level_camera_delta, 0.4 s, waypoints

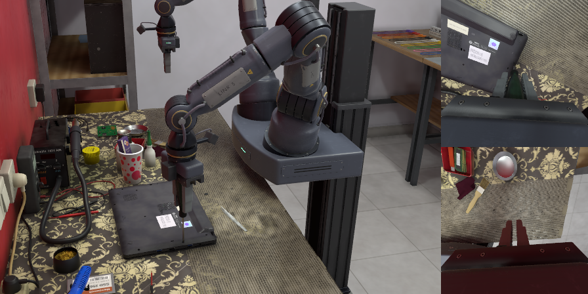R -187 515 1836, 0 100 0, -24 0 97, 8. L -83 620 1064, 0 100 0, 58 0 -81, 26. Base. Camera 747, 0 41 91, 100 -1 0

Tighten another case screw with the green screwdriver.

R500500500500500500501 L500497501500419500474 B500500500
